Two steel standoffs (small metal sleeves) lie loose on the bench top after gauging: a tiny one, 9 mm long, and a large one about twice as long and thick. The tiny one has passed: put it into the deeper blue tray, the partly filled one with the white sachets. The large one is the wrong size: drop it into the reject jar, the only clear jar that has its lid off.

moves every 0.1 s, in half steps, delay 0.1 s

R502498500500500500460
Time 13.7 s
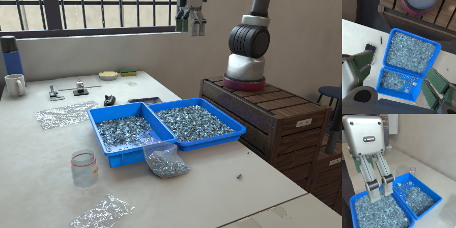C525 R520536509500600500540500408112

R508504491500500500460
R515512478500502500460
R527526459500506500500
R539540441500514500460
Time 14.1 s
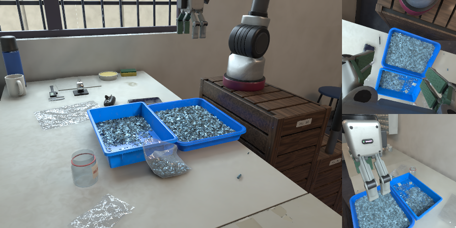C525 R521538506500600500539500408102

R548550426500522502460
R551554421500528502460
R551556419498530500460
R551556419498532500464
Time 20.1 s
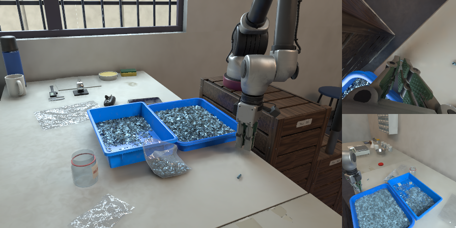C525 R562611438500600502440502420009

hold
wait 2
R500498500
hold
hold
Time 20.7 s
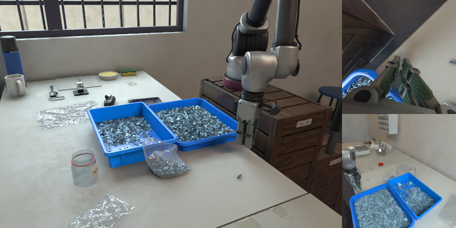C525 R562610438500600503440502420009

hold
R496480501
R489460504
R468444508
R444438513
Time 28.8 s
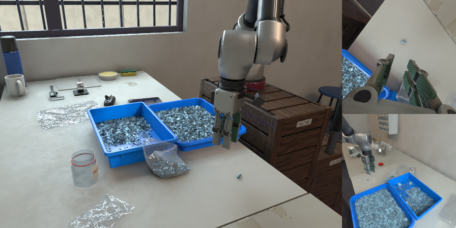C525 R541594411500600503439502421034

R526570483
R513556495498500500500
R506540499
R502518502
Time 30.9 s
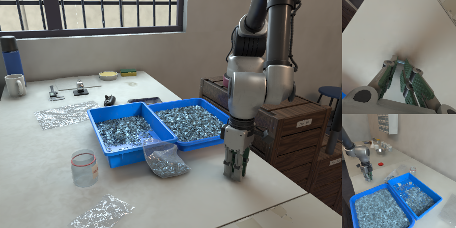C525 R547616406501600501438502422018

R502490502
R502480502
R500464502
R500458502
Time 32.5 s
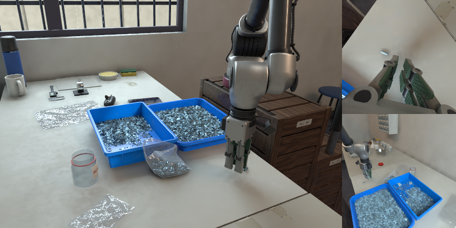C525 R547609406501600502438502422016

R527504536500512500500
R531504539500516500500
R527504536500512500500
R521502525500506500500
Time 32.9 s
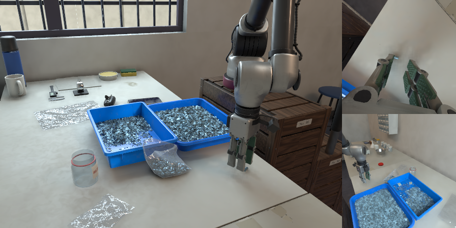C525 R553611413501600501431502428034

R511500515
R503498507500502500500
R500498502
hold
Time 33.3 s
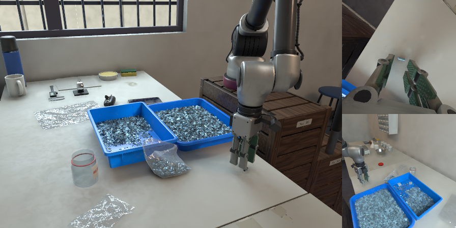C525 R554611416501600502429502429034

R502498500
R502508500
R500518498500498500500
R500520500
R500514502
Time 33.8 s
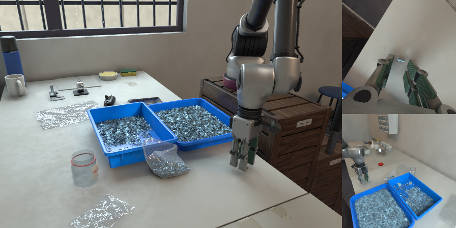C525 R554614415501600502430502429034

R502506502
hold
hold
R502498502498500500482
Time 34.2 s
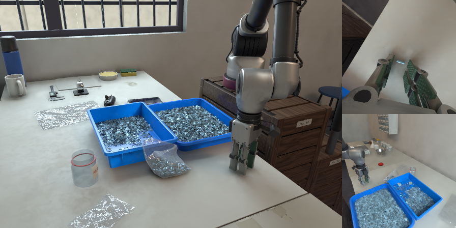C525 R554616415501600502430502429034

hold
hold
hold
hold
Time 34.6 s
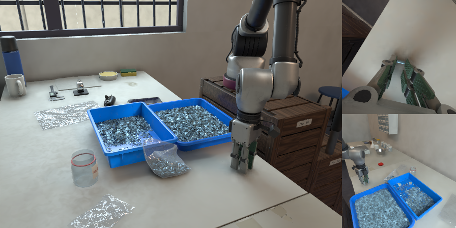C525 R555616415502600501430502429018

hold
R500496502
R500488502
R500478502
R502466500
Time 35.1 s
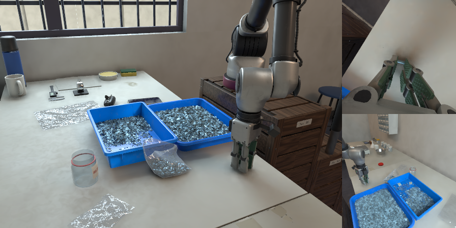C525 R554615415502600501430502429018

R502460500
R502470502
hold
hold
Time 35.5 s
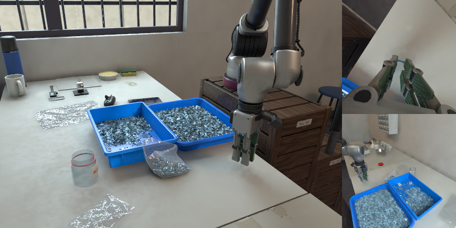C525 R554609415502600501430502429018

hold
R498478500
R492458498
R474438497
R454430497
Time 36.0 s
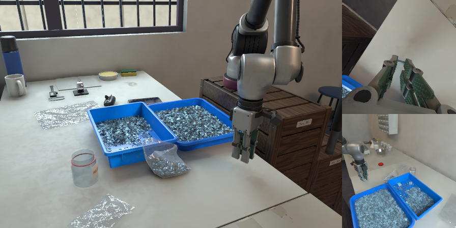C525 R554605415502600501430502429018

R428432493
R410446492
R400464490
R396474489
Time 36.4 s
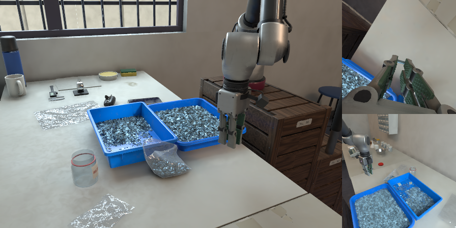C525 R540593413502600501430502429018

R392484488
R392488490
R392492490
R392494490
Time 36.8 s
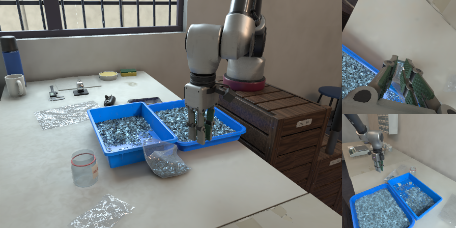C525 R518589411502600501430502429018

R392496488
R392494488
R392494488
R392494488
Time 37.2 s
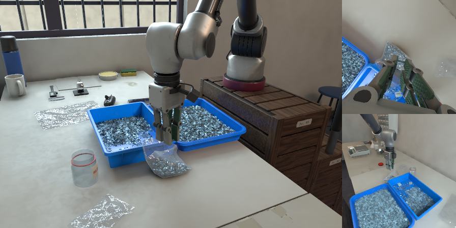C525 R496588408502600501430502429018

R392494488
R392494490
R392498490
R392500488
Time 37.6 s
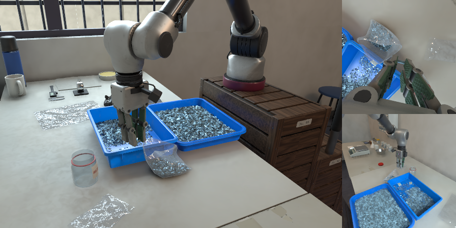C525 R473587406502600501430502429018

R394504489
R398506489
R412512492
R430518492
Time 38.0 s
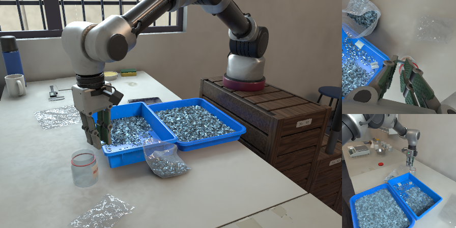C525 R451588404502600502430502429018

R456522495
R476522497
R490512500
hold
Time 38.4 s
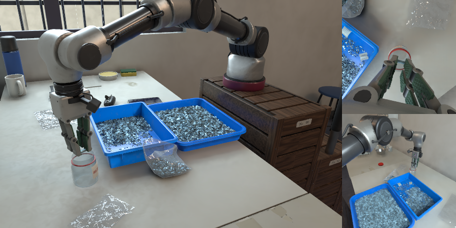C525 R440592402502600501430502429018

R502496500
hold
hold
hold
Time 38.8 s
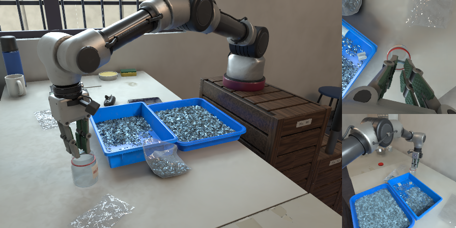C525 R440593402501600501430502429018

hold
hold
R502494500
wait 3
R502498502500498500512
hold
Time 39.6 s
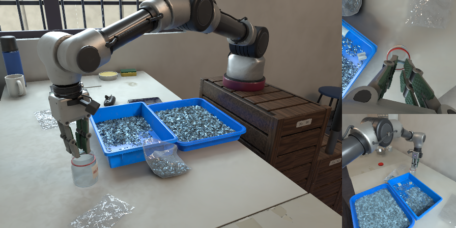C525 R440593402501600501430502429018

R502496502500500500500
hold
hold
hold
hold
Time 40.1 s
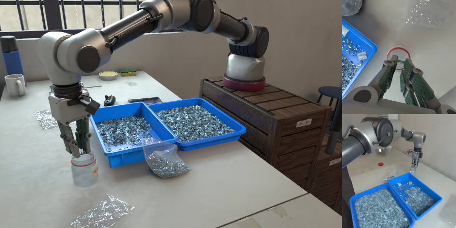C525 R440593402501600501430502428018

hold
hold
hold
R504490503
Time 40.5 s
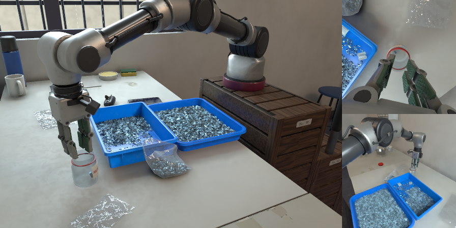C525 R440593402501600501430502428030

R505476505
R510456510500500500540
R519440518500500500540
R531434529500500500540
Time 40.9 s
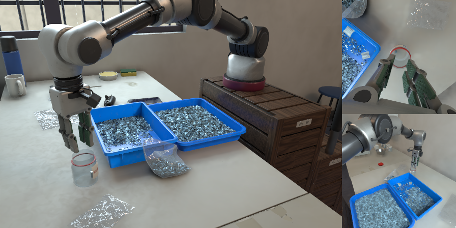C525 R441588403501600501430502428030

R539434537500500500540
R543442541500500500540
R539454537500500500540
R531466529500500500540
